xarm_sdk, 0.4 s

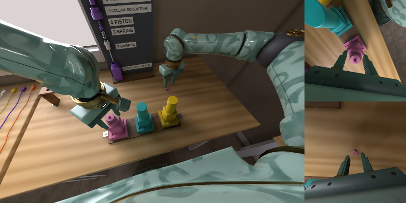R 514 -202 49, -1 1 -100, 25 -97 -1, 33. L 340 81 122, 0 -1 -100, -69 72 -1, 47. Base. Camera 160 -18 444, 55 -14 -82, -25 -97 0
right.set_servo_cartesian([513.9, -202.5, 49.1, -179.6, 0.3, 14.2])
right.set_gripper_position(253)
left.set_servo_cartesian([339.6, 81.1, 122.0, -179.6, -0.1, -136.1])
left.set_gripper_position(366)
base.move(0.0, 0.0, 0.0)

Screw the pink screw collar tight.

left.set_servo_cartesian([339.9, 81.1, 121.4, -179.7, -0.2, -139.3])
left.set_gripper_position(1)
